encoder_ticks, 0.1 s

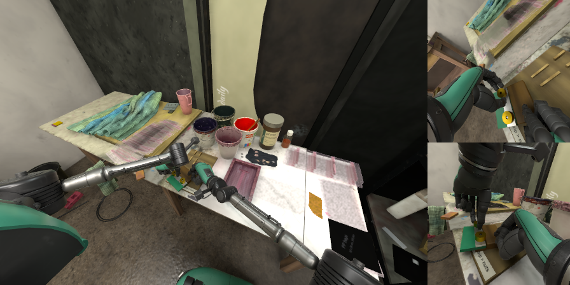R joints 40 -1 -70 59 65 1 -2, 470 261 33, 8 72 -69, 76 41 51, 0, tips 21 44 80, 17 51 125, 6 44 75, -10 40 66, -22 38 60. L joints 42 56 -60 107 26 -98 119, 453 329 48, 1 -2 -100, -30 -96 1, 24, tips 15 -27 125, 24 -66 125, 6 -65 125, -10 -40 66, -21 -39 60. Torso joints 239. Base. Camera 139 25 596, 69 23 -69, 29 -96 -4
2500,2032,1248,2723,2782,2057,2030,0,21,44,80,17,51,125,6,44,75,-10,40,66,-22,38,60,2528,2686,1361,3263,2340,935,3403,24,15,-27,125,24,-66,125,6,-65,125,-10,-40,66,-21,-39,60,239,0,0,2048

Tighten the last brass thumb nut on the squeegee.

2503,2030,1240,2711,2785,2058,2033,0,21,44,80,17,50,124,6,44,75,-10,40,67,-22,39,61,2525,2698,1354,3271,2330,965,3375,17,15,-31,125,24,-62,125,6,-62,125,-10,-40,66,-21,-39,60,239,0,0,2048
